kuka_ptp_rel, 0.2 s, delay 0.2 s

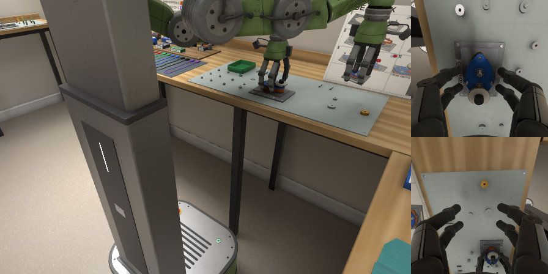R joints 29 -15 90 34 127 139 -82, 457 -408 966, 0 0 -100, -100 1 0, 66, tips 18 -41 147, 18 41 147, -18 41 147, -18 -41 147. L joints -47 10 42 56 52 -137 -82, 415 -161 892, 1 0 -100, 100 -2 1, 65, tips 18 40 147, 18 -40 147, -18 -40 146, -18 40 146. Torso joints 740. Base. Camera -403 -536 1246, 63 54 -55, 64 -77 -2

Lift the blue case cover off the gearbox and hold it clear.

R: GRIP(66.7)
L: GRIP(30.6)
L: SET_thumb({thumb_x 0.0, thumb_y -1.2, thumb_z -0.8})
L: SET_index({index_x 0.0, index_y 3.1, index_z -0.9})
L: SET_middle({middle_x 0.0, middle_y 2.7, middle_z -0.9})
L: SET_ring({ring_x 0.0, ring_y -2.9, ring_z -0.9})
